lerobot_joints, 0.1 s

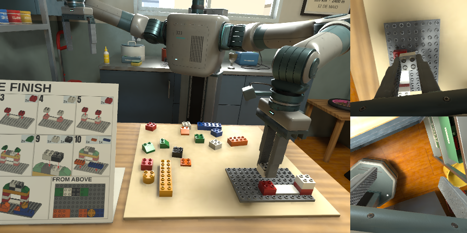R joints 127 63 -106 117 -68 98 -127, 484 -359 271, 0 0 -100, 0 -100 0, 128. L joints 102 52 -113 77 -79 79 -33, 676 460 74, -1 0 -100, -82 -57 1, 30. Torso joints 634. Base. Camera 1198 438 399, -83 -39 -39, -44 90 5
{"right_j1.pos": 126.5, "right_j2.pos": 62.8, "right_j3.pos": -106.1, "right_j4.pos": 116.7, "right_j5.pos": -68.1, "right_j6.pos": 97.5, "right_j7.pos": -127.0, "right_grip.pos": 100, "left_j1.pos": 101.8, "left_j2.pos": 51.9, "left_j3.pos": -112.8, "left_j4.pos": 76.8, "left_j5.pos": -79.4, "left_j6.pos": 78.7, "left_j7.pos": -33.2, "left_grip.pos": 24, "t1.pos": 633.8, "forward.pos": 0.0, "left.pos": 0.0, "turn_left.pos": 0.0}

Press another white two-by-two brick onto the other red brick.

{"right_j1.pos": 126.5, "right_j2.pos": 62.8, "right_j3.pos": -106.1, "right_j4.pos": 116.7, "right_j5.pos": -68.1, "right_j6.pos": 97.5, "right_j7.pos": -127.0, "right_grip.pos": 100, "left_j1.pos": 100.1, "left_j2.pos": 50.8, "left_j3.pos": -112.4, "left_j4.pos": 72.8, "left_j5.pos": -79.7, "left_j6.pos": 77.9, "left_j7.pos": -40.1, "left_grip.pos": 14, "t1.pos": 633.8, "forward.pos": 0.0, "left.pos": 0.0, "turn_left.pos": 0.0}
